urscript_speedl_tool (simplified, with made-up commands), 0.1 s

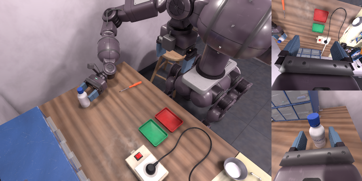R -251 619 525, -60 12 -79, -80 0 60, 67. L 115 342 433, 0 100 0, 64 0 -76, 94. Camera 1405, -1 75 66, 100 2 0

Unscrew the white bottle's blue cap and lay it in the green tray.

right: speedl(in_tool([-0.031, 0.006, 0.040, 0.00, 0.00, 0.00]), a=5)
right: rq_move(82)
left: speedl(in_tool([0.000, 0.001, 0.000, 0.00, 0.00, 0.00]), a=5)
left: rq_move(0)
